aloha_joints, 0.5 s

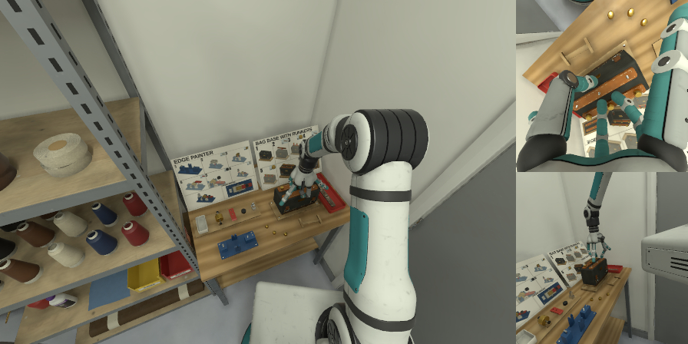R joints -8 35 104 0 41 -21, 589 72 210, 0 0 -100, 88 48 0, 33, tips 0 -24 147, 111 -36 131, 14 20 147, -14 20 147, -112 -36 130. Torso joints 829. Base. Camera 21 197 953, 66 8 -75, 12 -99 0
[-0.133, 0.616, 1.808, 0.003, 0.711, -0.366, 0.21, 0.000, -0.024, 0.147, 0.111, -0.036, 0.131, 0.014, 0.020, 0.147, -0.014, 0.020, 0.147, -0.112, -0.036, 0.130, 0.829, 0.000, 0.000, 0.000]

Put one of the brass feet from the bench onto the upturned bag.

[-0.132, 0.618, 1.805, 0.004, 0.715, -0.368, 0.49, 0.000, -0.055, 0.152, 0.101, -0.033, 0.138, 0.032, 0.045, 0.152, -0.033, 0.045, 0.152, -0.100, -0.033, 0.138, 0.829, 0.000, 0.000, 0.000]
